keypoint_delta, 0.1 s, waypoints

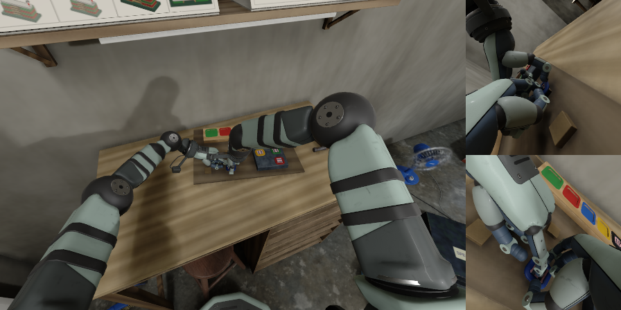R -6 575 449, -10 98 -17, 3 17 98, 17, tips 14 19 90, 14 61 92, 5 36 62, -8 34 56. L -60 584 459, 31 95 3, -95 31 -3, 0, tips 27 -65 79, 24 -93 102, 5 -34 54, -8 -32 49. Base. Head -8 48. Camera 591, 0 74 67, 100 0 0

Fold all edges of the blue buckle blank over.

R500501489500508528499500520t501500500i501497499m500500500r500500500 L503510502489502495489504495t500500500i497524505m500500501r500500500 B500500500 E498499
